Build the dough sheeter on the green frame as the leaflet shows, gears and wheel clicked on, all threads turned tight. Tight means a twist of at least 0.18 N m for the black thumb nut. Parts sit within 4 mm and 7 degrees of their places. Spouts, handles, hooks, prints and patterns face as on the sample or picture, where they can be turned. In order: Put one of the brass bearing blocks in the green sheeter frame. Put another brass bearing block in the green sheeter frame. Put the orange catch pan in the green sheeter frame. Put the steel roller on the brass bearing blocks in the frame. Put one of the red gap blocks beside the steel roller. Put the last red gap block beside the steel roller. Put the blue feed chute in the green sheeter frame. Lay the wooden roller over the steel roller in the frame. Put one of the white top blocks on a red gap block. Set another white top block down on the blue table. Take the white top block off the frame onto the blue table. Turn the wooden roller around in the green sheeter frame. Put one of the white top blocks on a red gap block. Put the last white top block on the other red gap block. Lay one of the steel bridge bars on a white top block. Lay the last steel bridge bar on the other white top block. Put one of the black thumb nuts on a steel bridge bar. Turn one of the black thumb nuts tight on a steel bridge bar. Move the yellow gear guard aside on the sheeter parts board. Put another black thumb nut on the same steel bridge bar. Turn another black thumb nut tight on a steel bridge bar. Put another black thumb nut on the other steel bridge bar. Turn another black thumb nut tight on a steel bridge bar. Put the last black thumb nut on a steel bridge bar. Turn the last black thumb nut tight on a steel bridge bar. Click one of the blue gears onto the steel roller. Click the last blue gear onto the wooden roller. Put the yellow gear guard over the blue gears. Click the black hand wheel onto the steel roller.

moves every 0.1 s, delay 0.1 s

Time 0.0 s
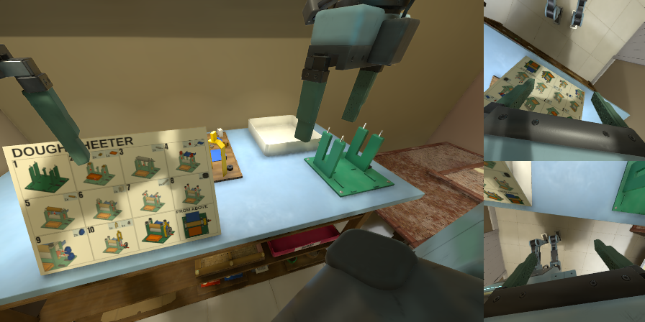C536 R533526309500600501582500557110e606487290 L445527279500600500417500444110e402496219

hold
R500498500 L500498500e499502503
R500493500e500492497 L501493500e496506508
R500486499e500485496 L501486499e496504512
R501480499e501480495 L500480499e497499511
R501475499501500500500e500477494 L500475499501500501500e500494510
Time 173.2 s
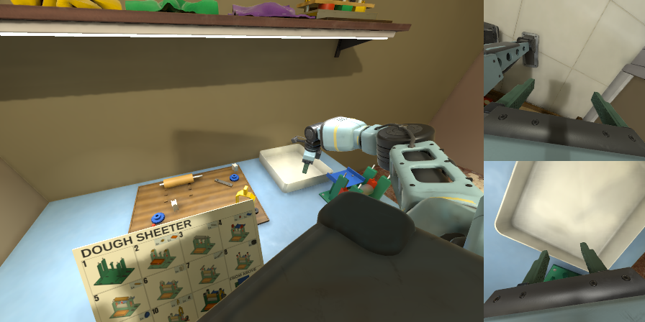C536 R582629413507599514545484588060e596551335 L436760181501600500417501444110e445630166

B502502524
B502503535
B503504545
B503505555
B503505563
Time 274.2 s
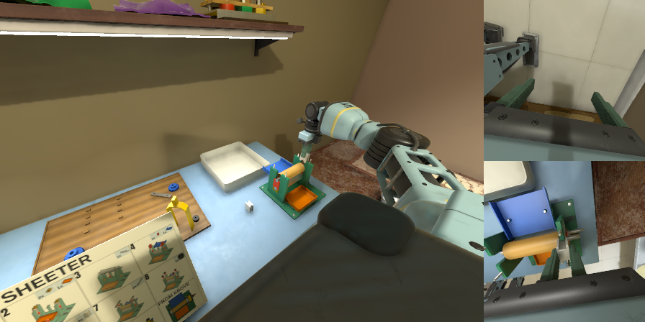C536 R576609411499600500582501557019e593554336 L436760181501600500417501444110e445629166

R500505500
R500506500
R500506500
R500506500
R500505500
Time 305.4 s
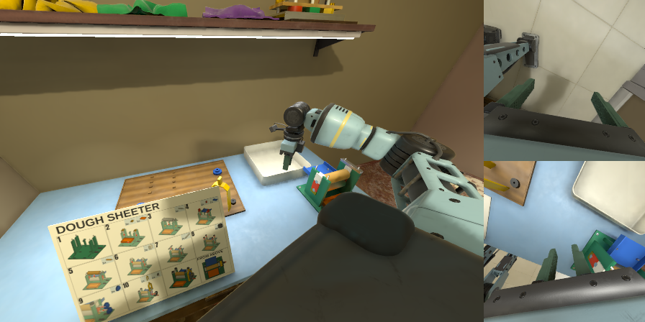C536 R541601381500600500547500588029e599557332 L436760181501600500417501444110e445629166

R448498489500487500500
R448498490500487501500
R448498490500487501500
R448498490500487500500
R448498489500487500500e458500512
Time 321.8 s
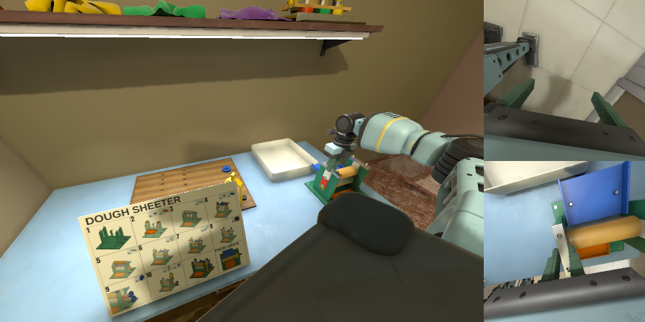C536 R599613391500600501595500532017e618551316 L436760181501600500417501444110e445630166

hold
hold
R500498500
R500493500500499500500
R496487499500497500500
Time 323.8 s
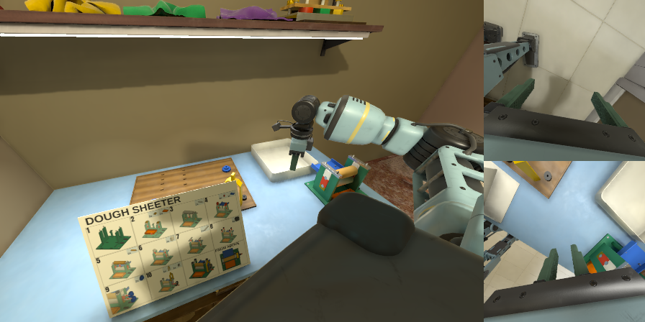C536 R547594372500600501531499595026e609549325 L436760181501600500417501444110e445629166

R463492486499482500500
R463492487499482500500
R463492487500482500513
R463492486500482501500
R463492486500482501500
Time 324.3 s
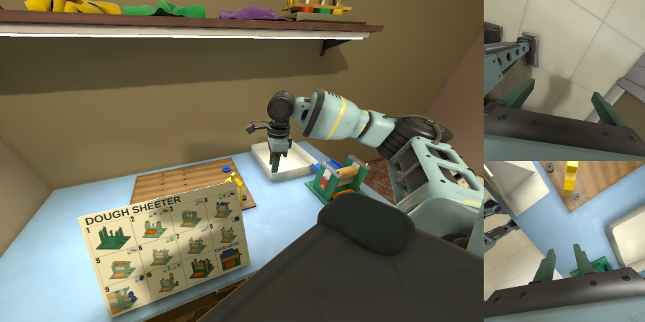C536 R526589364501600501497499600039e598547334 L436760181501600500417501444110e445629166

R463492487500483500500
R463491487500483500500e469492513
R463491487499482500500e469491511
R463492486499482500500
R463492486500482500500
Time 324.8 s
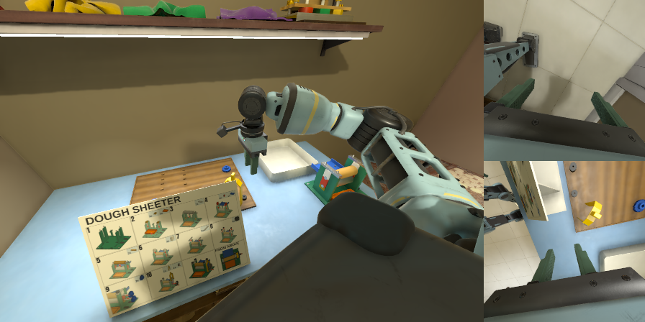C536 R506584357500600500463500593039e581544341 L436760181501600500417501444110e445630166

R463493487500482500500
R463491487500482500500
R463492487500482500500
R465493487500483500500e467493502
R470494489500486500500e472493501
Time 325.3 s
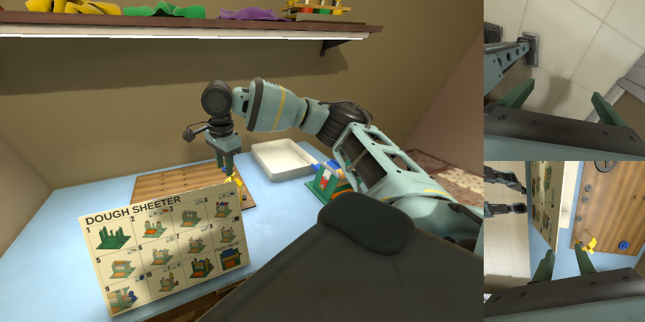C536 R485580350501600500434500575039e562542345 L436760181501600500417501444110e445630167

R479495492500490501500
R488497496500494501500
R495497499
hold
hold
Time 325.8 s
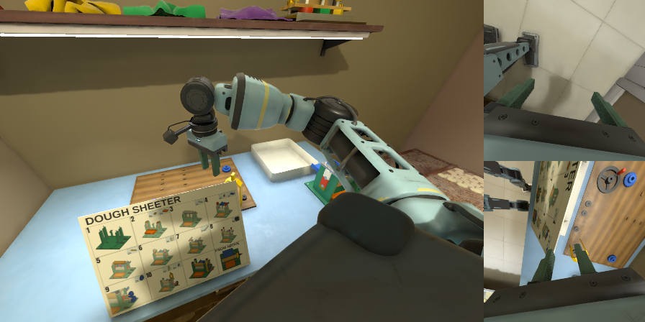C536 R477578346500600501424500566039e552539345 L436760181501600500417501444110e445629166

hold
B501499502
B508497513
B518492531
B527488548
B533486557
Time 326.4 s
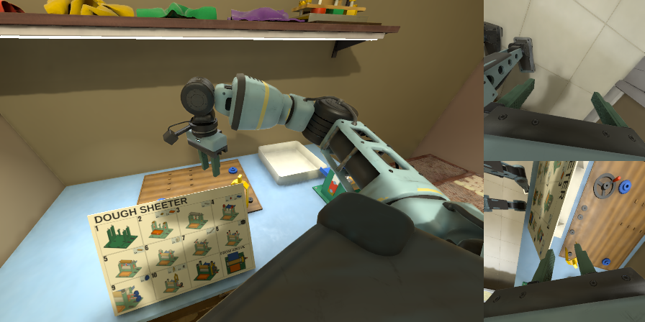C536 R477578346500600501425499566039e555539344 L436760181501600500417501444110e444630167

B534486559
B530488553
B523491541
R500499497 B513495523
hold
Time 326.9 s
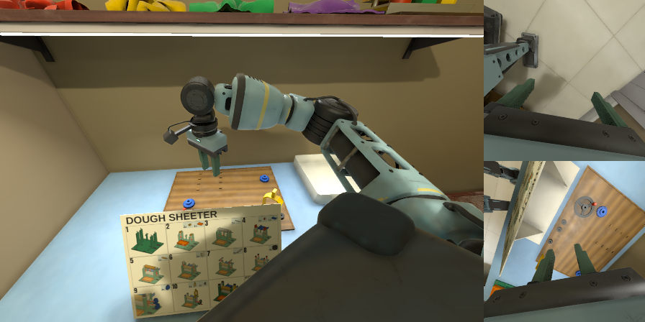C536 R477578346500600500425500566039e553539344 L437760180501600500417501444110e445629165

hold
hold
hold
hold
hold
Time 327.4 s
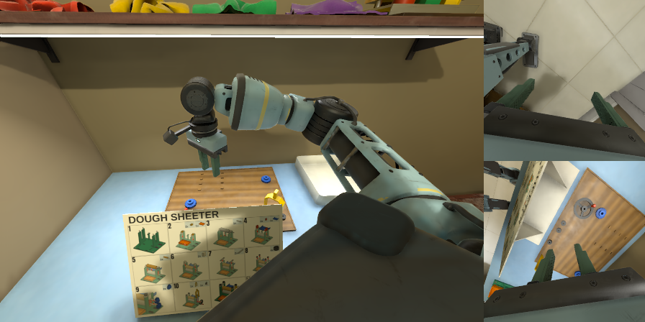C536 R477578346500600501425500566039e552539345 L436760181501600500417501444110e445629166

hold
hold
Re501495499
Re502486498
Re503480497
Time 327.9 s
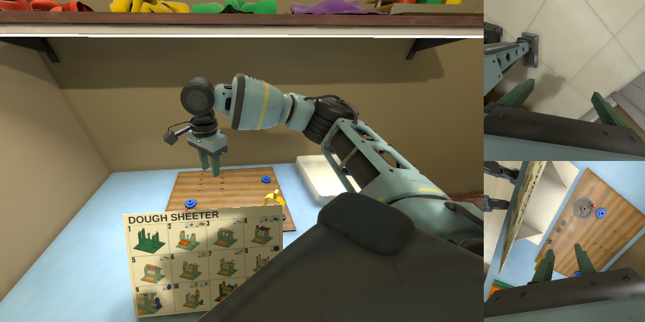C536 R477578346500600501425500566039e552539345 L436760181501600500417501444110e445630166

Re503479496
Re503478495
R500500500e502477494
Re501478494
R501499500e500479493
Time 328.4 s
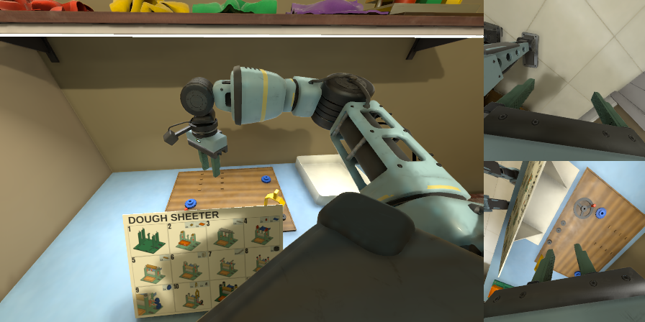C536 R477578346500600501425499566039e554527343 L436760181501600500417501444110e445629166

R501500500e500486495
Re500494498
hold
hold
hold
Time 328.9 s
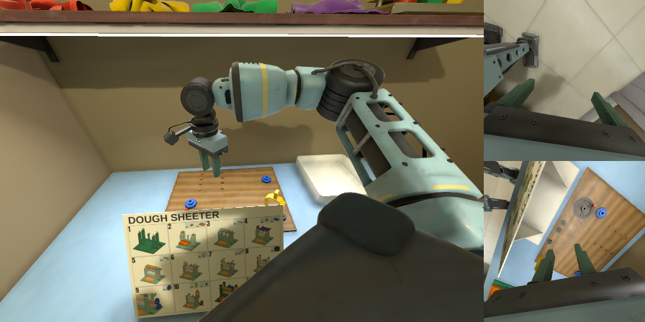C536 R477578346500600501424499565039e554521340 L437760180501600500417501444110e445629165

R500508500
R500519500
R501533500
R501544500
R501551499e496520505
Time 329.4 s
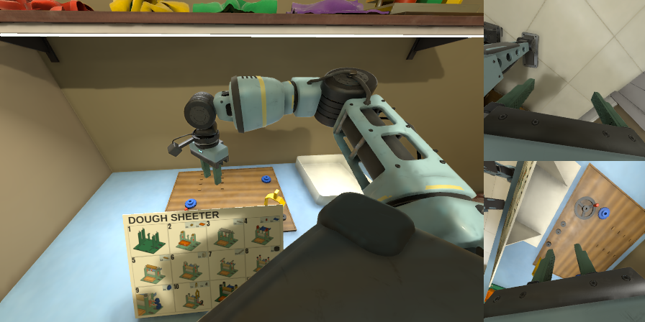C536 R477589346500600501425500566039e554525342 L437760180501600500417501444110e445629166

R500553499e494521505
R500553498e493523505
R501555498499499500500e492526505
R500551499e492525503
R500553499e491526502
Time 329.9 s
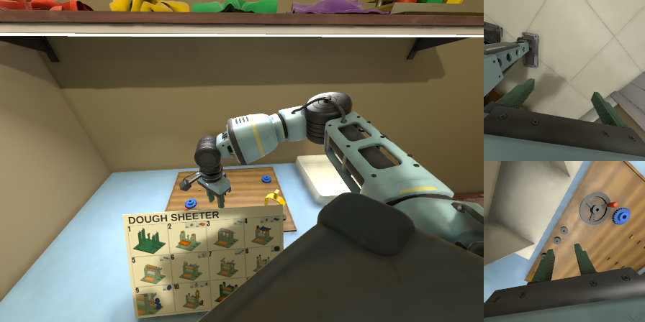C536 R477621345500600500424500565039e550540345 L436760180501600500417501444110e445629166

R500550499e490526501
R501545499e491524500
R501533499500500500500
R500521500
R500512500
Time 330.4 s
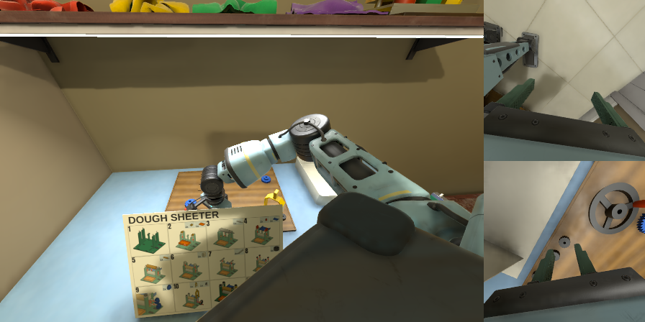C536 R477641345500600500424500565039e546550345 L436760181501600500417501444110e445630166

R500507500
R500503500
R500501500
hold
R500500500
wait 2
R499506500
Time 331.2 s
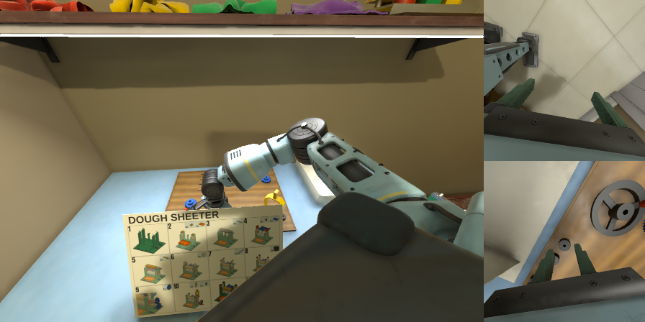C536 R477644345500600500424500565039e545553345 L436760181501600500417501444110e445630166

R499512500
R500515499
R500514500
R500511500
R500507500
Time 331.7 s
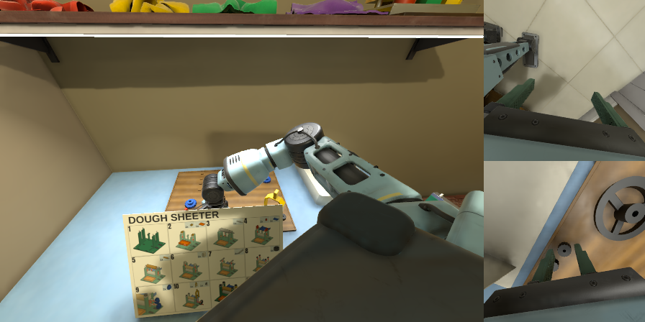C536 R477650345500600500424500565039e543557345 L436760181501600500417501444110e445630166

R500503500
R500501500
R500500500500500500480
hold
hold
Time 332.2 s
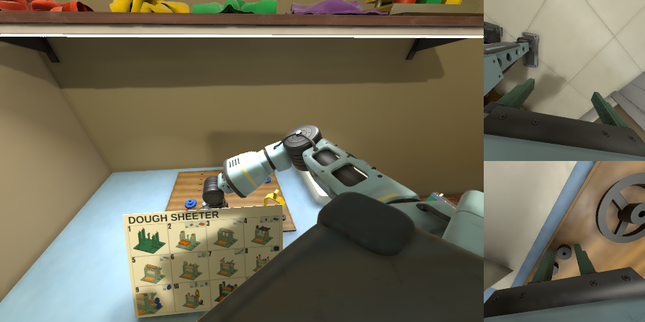C536 R477652345500600500424500565032e543558345 L436760181501600500417501444110e445630166

hold
hold
R500500500500500500491
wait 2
R500493500
R500484500500499500500e504488502
R503472502500497500500e509481502
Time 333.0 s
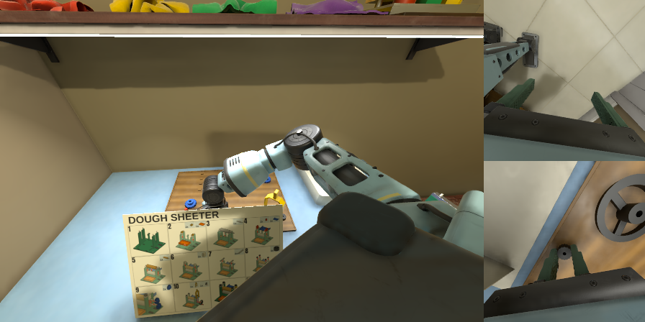C536 R477650345500600500424500565025e543557345 L436760181501600500417501444110e445629166

R508465504500496500500e515478502
R514462508500496500500e522477502
R521466510499495500500e527481501
R527467514499495500500e533483500
R532468518500495500500e537484497
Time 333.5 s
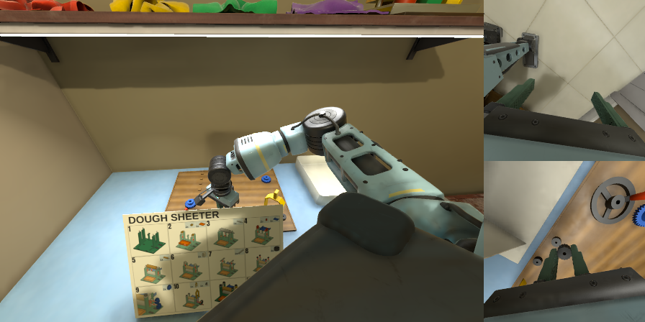C536 R485631349500600500419500558025e553546346 L436760181501600500417501444110e445629166

R537475519500494499500e539489495
R538477521500494500500e540491493
R541482521499495500500e539495492
R542484522500495500500e539497490
R543485523500494500500e537499488
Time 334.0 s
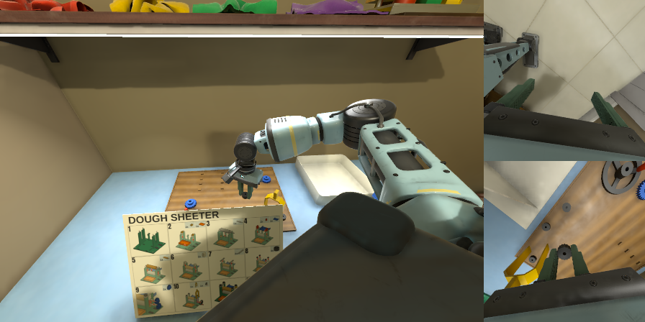C536 R506618360499600500413500550025e575540343 L437760180501600500417501444110e445629166

R543486523500494499500e534500487
R542486523500495499500e531501487
R542486523500495500500e530502486
R543486523500495500500e527503486
R543485524501494500500e524503486
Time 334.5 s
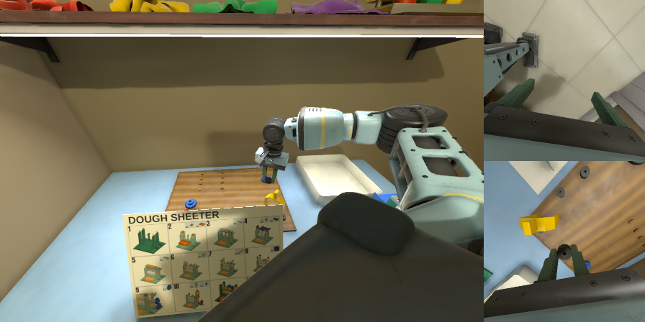C536 R530610373499600499408500540025e593541336 L437760181501600500417501444110e445629166

R543487523500494499500e521503487
R543487523500495499500e517503489
R542486523500495500500e515504490
R542485523501494500500e512501491
R540487522500494499500
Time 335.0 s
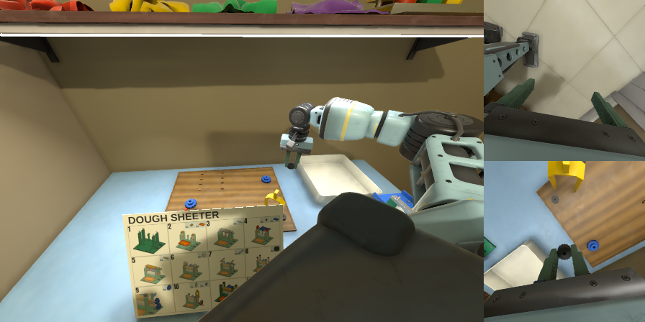C536 R556602386499600500404499529025e606542328 L437760180501600500417501444110e445629166

R536487520500495500500
R526493514500497500500
R517495509501498499500
R508497504
R501499501500500500500
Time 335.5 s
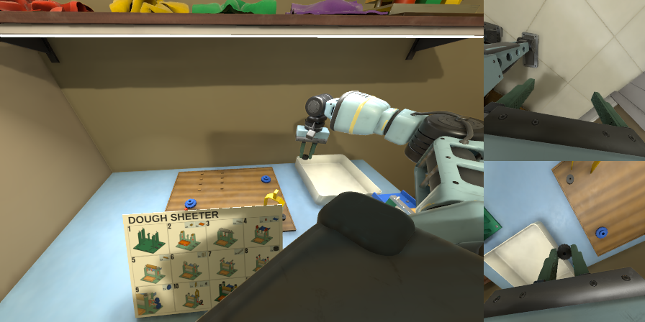C536 R568598393500600500403500524025e607543327 L436760181501600500417501444110e445630166

R499500500
hold
R500500500 B500500499
B499501492
B498502479
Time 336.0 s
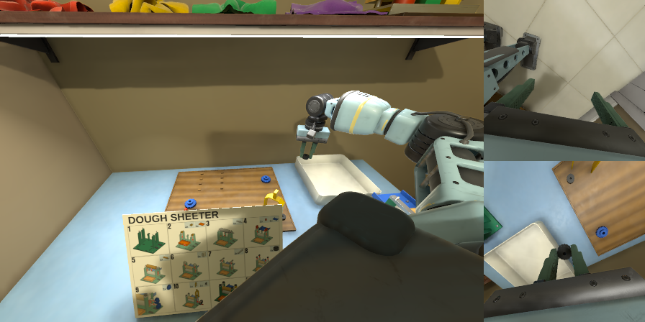C536 R568598393500600500403500524025e607543327 L436760181501600500417501444110e445630166

B496504465
B494505452
B493506441
B493506434
B493507429
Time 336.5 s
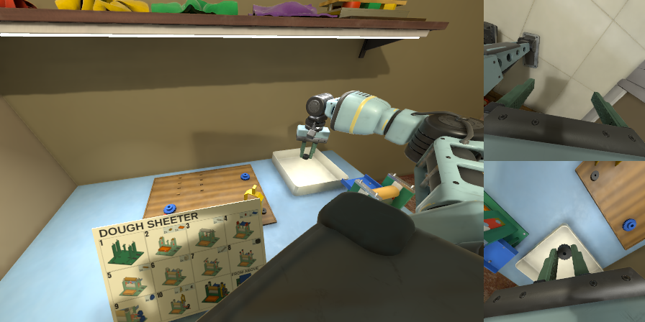C536 R568598393500600500403500524025e604543330 L436760181501600500417501444110e446630165

B493508428
B493507430
B493506436
B494506444
B495505455
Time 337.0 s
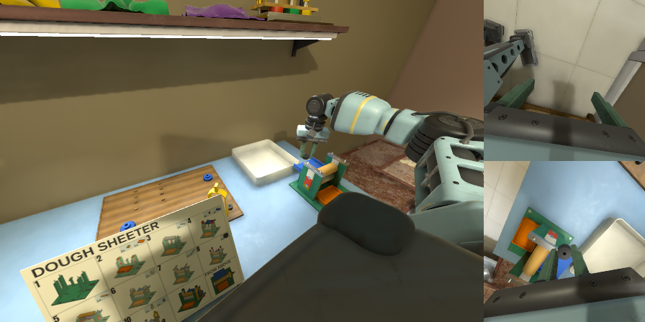C536 R568598393499600500403499524025e607543327 L436760181501600500417501444110e444630167

B497503468
B498502482
hold
hold
hold
